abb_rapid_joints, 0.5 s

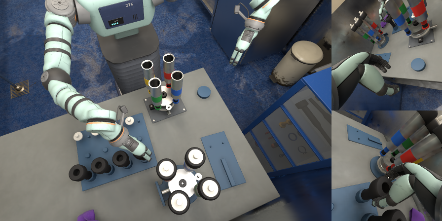R joints 85 36 -42 60 90 -81 22, 710 -109 930, 0 0 -100, 82 57 0, 50, tips 12 5 105, 20 67 105, 6 67 105. L joints 70 103 -49 104 140 -69 -7, 502 358 1002, 0 0 -100, -71 71 0, 43, tips 13 -11 104, 20 -67 105, 5 -67 105. Torso joints 169. Base. Camera 878 -62 1578, -40 13 -91, 35 94 -2
T_ROB_R: MoveAbsJ [85.0,35.9,-41.9,59.7,90.3,-81.2,22.3], vmax, fine, tool0;
T_ROB_R: g_MoveTo 49.5;
T_ROB_R: Set_thumb [12.5,4.9,104.9];
T_ROB_R: Set_index [20.0,66.7,105.4];
T_ROB_R: Set_middle [5.6,67.3,105.4];
T_ROB_L: MoveAbsJ [69.7,102.7,-48.8,104.2,139.6,-68.5,-7.4], vmax, fine, tool0;
T_ROB_L: g_MoveTo 43.5;
T_ROB_L: Set_thumb [13.0,-11.2,104.1];
T_ROB_L: Set_index [20.4,-67.4,105.2];
T_ROB_L: Set_middle [5.3,-67.2,105.2];
Set_torso [168.9];
Set_base [0.0,0.0,0.0];

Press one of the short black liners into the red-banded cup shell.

T_ROB_R: MoveAbsJ [91.4,36.6,-40.4,57.6,95.8,-88.6,23.9], vmax, fine, tool0;
T_ROB_R: g_MoveTo 24.7;
T_ROB_R: Set_thumb [14.0,36.6,99.0];
T_ROB_R: Set_index [18.9,49.6,102.3];
T_ROB_R: Set_middle [4.8,48.9,100.2];
T_ROB_L: MoveAbsJ [69.6,102.8,-48.8,104.2,139.7,-68.5,-7.4], vmax, fine, tool0;
T_ROB_L: g_MoveTo 43.6;
T_ROB_L: Set_thumb [13.4,-11.2,104.1];
T_ROB_L: Set_index [20.4,-67.5,105.1];
T_ROB_L: Set_middle [5.2,-66.9,105.2];
Set_base [-0.2,0.0,0.0];
